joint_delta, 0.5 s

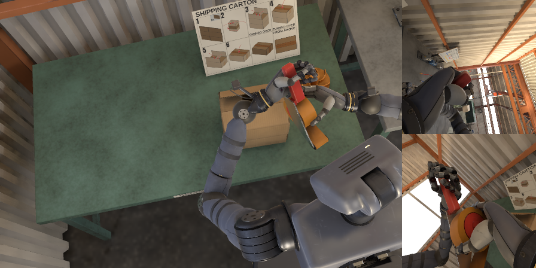R joints 40 58 -67 116 6 21 135, 425 -39 408, -31 95 0, 94 30 14, 96, tips 15 -8 123, 21 108 122, 3 108 125, -12 107 122, -28 105 101. L joints 31 19 -32 109 115 -36 58, 458 -53 569, -42 -72 55, -80 58 16, 0, tips 24 -57 114, 23 -64 125, 4 -65 121, -14 -66 120, -31 -67 113. Torso joints 854. Base. Camera -91 281 1674, 39 1 -92, -27 -95 -12

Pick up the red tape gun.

R499500501500501501499490t497525501i498477505m501479501r503487503l500500500 L500502499501499501503500t502473468i498517493m501522485r503524487l505515498
